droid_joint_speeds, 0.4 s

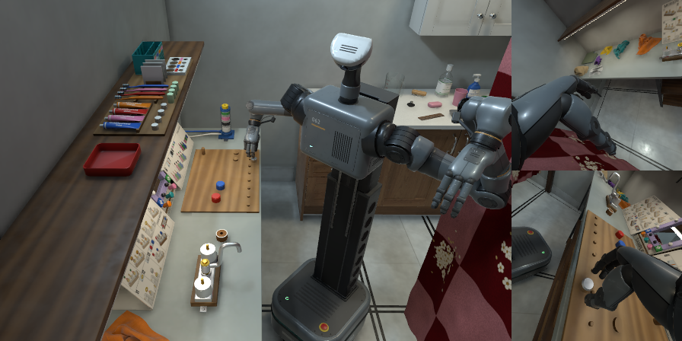R joints -59 13 58 99 94 -86 -97, -48 -549 61, 0 0 -100, 91 41 0, 43, tips 17 17 124, 26 77 125, 6 76 124, -13 40 66. L joints -24 67 89 135 107 -114 23, 266 441 545, 0 0 -100, -100 0 0, 96, tips 17 13 122, 29 -106 123, 6 -107 125, -18 -107 121. Torso joints 775. Base. Camera 1124 594 1158, -58 -56 -60, -69 72 0

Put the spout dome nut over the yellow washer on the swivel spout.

[0.01, 0.00, -0.01, -0.01, -0.01, 0.01, -0.01, 0.55, 0.000, 0.000, 0.000, 0.000, 0.000, 0.000, 0.000, 0.000, 0.000, 0.000, 0.000, 0.000, 0.00, 0.00, 0.00, 0.00, 0.00, 0.00, 0.00, 0.00, 0.000, 0.000, 0.000, 0.000, 0.000, 0.000, 0.000, 0.000, 0.000, 0.000, 0.000, 0.000, 0.000, 0.000, 0.000, 0.000]
